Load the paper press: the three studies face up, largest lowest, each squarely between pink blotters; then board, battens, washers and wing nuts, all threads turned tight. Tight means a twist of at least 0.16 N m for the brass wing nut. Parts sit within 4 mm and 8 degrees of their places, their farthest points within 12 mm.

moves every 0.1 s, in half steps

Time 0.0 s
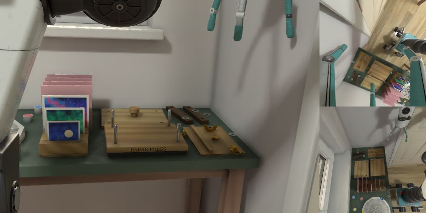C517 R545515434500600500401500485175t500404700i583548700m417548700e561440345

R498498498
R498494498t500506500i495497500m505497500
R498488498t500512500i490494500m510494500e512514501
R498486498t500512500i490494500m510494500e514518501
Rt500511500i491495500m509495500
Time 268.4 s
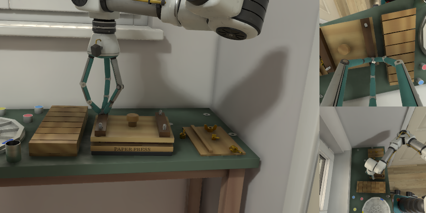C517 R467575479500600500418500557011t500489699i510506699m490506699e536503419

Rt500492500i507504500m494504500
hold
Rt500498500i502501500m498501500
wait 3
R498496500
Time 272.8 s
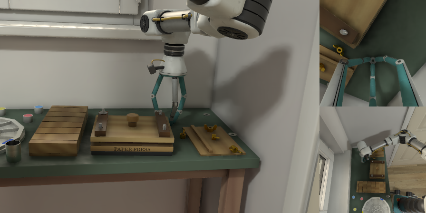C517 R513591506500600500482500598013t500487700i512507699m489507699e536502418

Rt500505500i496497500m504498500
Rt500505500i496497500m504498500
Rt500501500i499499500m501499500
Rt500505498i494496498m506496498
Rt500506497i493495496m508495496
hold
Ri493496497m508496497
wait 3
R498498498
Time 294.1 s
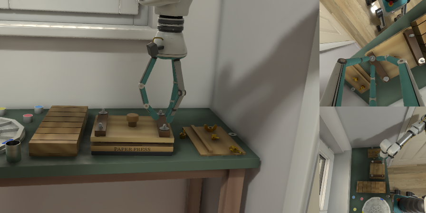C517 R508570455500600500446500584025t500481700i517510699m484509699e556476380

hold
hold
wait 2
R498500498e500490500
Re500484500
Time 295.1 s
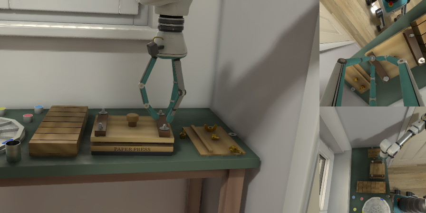C517 R508569455500600500446500584025t500481700i517510699m484509699e556473381

Re496472504
R496498498e496476504
Re498480502
R498496498e498484500
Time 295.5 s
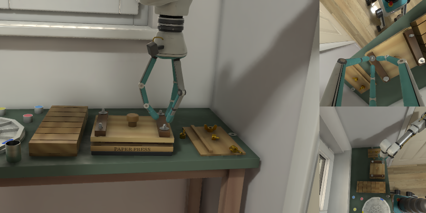C517 R508569455500600500446500584025t500481700i517510699m484509699e555469382

hold
hold
hold
hold
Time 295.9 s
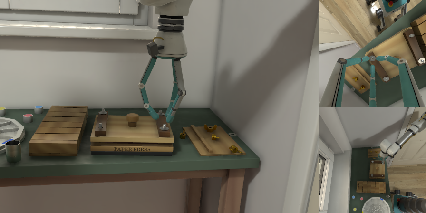C517 R508570455500600500446500584025t500481700i517510699m484509699e555468382

R508494507502508498500t500503500i499499500m502499500
R521494516502522494500t500505500i496498500m504498500
R546500533503548490500
R565506549505572488500t500503499i498499499m503499499
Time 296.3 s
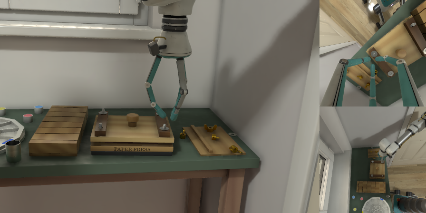C517 R513570459503600501461501592017t500486700i513508699m487507699e554469383

R580512558509594487500t500500499i499499500m501500500
R584516560511604485500
R586518560515608485500
R586520560519610483500
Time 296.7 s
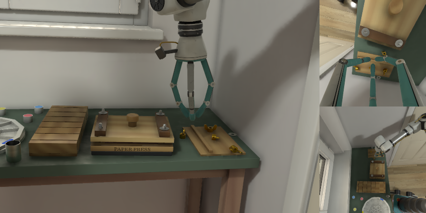C517 R528573470513599502521495598016t500486699i513507699m488508699e553474386

R586524558521610484500
R584526560525610486500
R582528560527608486500e480540529
R580530558529606486500
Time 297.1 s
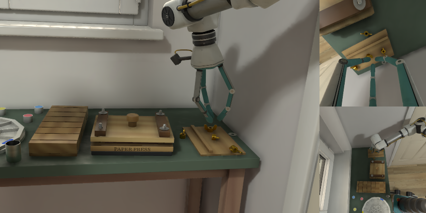C517 R542577479522597504569481570016t500486699i513507699m488508699e550481391

R578530556529594486500
R572532551527578488500
R557526538521554491500
R538516525512534495500
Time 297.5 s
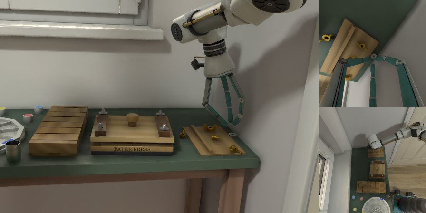C517 R556583490531595506592469523016t500486699i513507699m488508699e545489397

R519506511
R506500504504506498500
hold
hold
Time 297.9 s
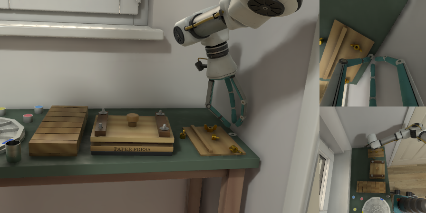C517 R558584491532595506593467517016t500486699i513507699m488508699e544490398

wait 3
R498496498
hold
hold
R498498498t500503500i496498500m504497500
R500502500
R502508500t500503500m504497500
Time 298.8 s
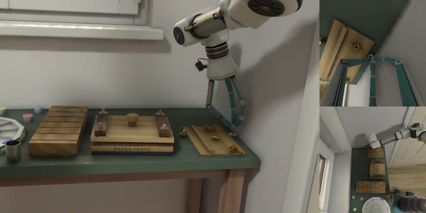C517 R558584491532594506593467518009t500488699i509505699m491505699e544490398

R502512500t500503500i496498500m504498500
R504514500t500503500i496498500m504498500
R504514500t500503500i496498500m504498500
R504514500t500503501i496498500m504498500
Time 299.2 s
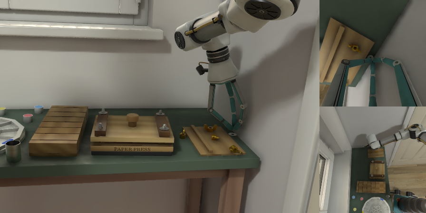C517 R559587491532595506593467518001t500492699i506503699m495503700e543491399

R502514500t500503501i496498500m503498500
R500516498t500504501i496498500
R498514498t500502499i497498499m504498499
R496508506t500506498i493496497m509495497
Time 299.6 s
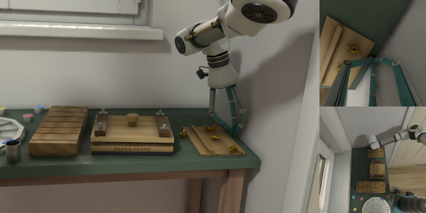C517 R560590491532595506593467518000t500494700i505503701m495503701e542493399

R495502514i492495497
R494500522
R492500527
R490500531
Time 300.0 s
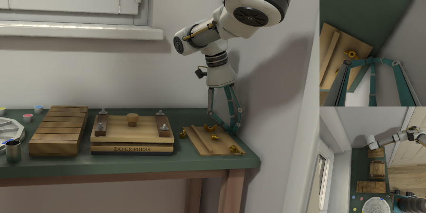C517 R559590495532594506593467518000t500494700i505503700m496503700e540495402

R492500533
R491500535
R491498535
R489498535
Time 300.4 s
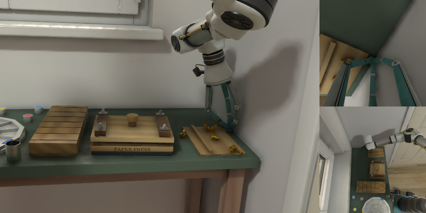C517 R558590502532595506593467518000t500494700i505503700m496503700e536497407

R489498535
R490500533
R488498533
R482500529
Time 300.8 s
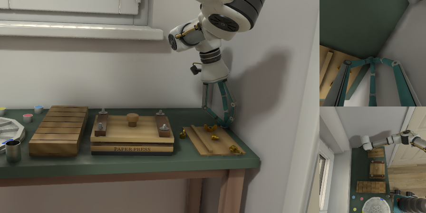C517 R556590507532595506593467518000t500494700i505503700m496503700e532498413

R476500526e480502531
R470500522
R469500518t500505498
R465500513
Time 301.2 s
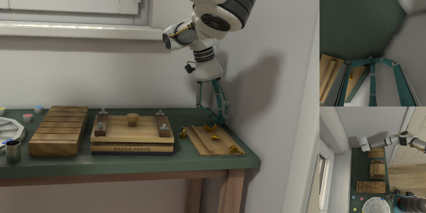C517 R552590512532594506593467518000t500494700i505503700m496503700e529499417

R463500509
R462500505
R462500503
R460500503
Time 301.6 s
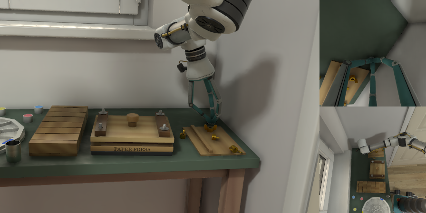C517 R546590513532594506593467517000t500495700i505503700m496503700e527500419

R462498505
R470486502
R480474499i493496497m507495497
R490466497t500500499i498499498m502499498
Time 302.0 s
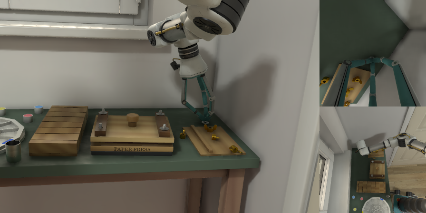C517 R541589514532594506593467518000t500494700i505503700m496503701e526501419

R494468496t500490500i507505499m492504499
R496474498t500484500i514508499m486508499
R496478500t500485500i514508500m486508500
R496484498t500492500
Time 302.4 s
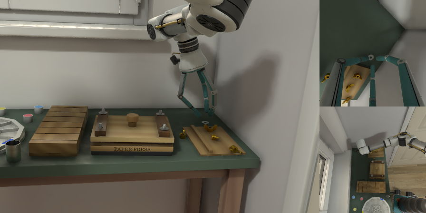C517 R541584514532594507593467518029t500478699i518510699m482510700e528499419

R498490498
hold
hold
hold
R498494498500504504500t500503500i497499500m503498500
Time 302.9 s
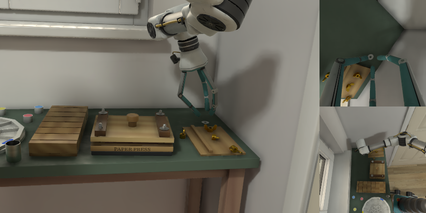C517 R541584514532594506593467518033t500477699i520511700m480511700e528499419

R500492498499508510500t500503499i496498499m504498499
R506494500501516520500t500504499i494497498m506497498
R510496501500524532500t500501500i499499500m501500500
R510498501499530538500t500503499i497498499m504498499
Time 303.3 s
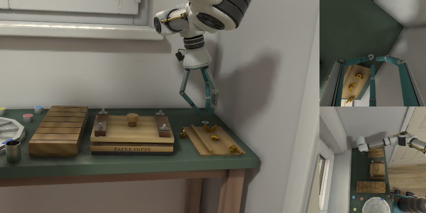C517 R541584514523597504597477510023t500481699i515509698m485509698e528498420

R510498501499532540500t500500501i501501501m498501501
R508500501498526532500t500502499i497498499m503498499
R506498498498518524500t500499501i502501501m498501501
hold
